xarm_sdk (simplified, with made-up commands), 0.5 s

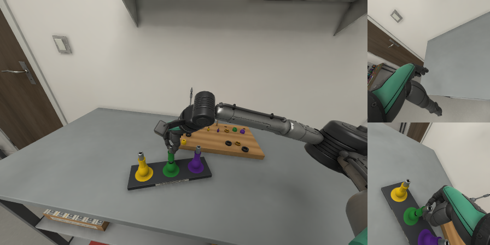R 472 -119 132, 3 1 -100, 94 33 3, 5, tips 15 32 124, 16 59 125, 6 45 63, -10 43 56, -22 42 51. L 507 329 287, 0 0 -100, -100 0 0, 96, tips 15 12 123, 21 -106 124, 4 -106 125, -13 -107 122, -28 -104 102. Base. Head -20 23. Camera 153 -32 437, 80 -32 -51, -35 -94 5
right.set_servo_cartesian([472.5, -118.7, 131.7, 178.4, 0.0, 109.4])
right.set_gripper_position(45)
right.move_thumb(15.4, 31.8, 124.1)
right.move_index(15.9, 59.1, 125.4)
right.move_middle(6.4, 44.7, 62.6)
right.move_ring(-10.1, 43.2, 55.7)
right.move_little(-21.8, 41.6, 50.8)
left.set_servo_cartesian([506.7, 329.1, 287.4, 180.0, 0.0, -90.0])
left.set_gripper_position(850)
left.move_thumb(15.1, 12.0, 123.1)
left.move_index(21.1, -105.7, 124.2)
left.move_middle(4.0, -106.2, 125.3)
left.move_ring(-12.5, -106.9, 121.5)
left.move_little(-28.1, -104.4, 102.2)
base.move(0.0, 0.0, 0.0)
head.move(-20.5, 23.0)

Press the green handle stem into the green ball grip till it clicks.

right.set_servo_cartesian([472.1, -118.6, 120.1, 178.4, 0.0, 109.4])
right.set_gripper_position(0)
right.move_thumb(16.0, 43.8, 121.2)
right.move_index(17.7, 47.8, 121.6)
right.move_middle(6.3, 44.8, 62.6)
right.move_ring(-10.4, 42.7, 55.7)
right.move_little(-21.4, 41.6, 50.7)
left.set_servo_cartesian([506.8, 329.2, 287.4, 180.0, 0.0, -90.0])
base.move(-0.1, 0.0, 0.0)
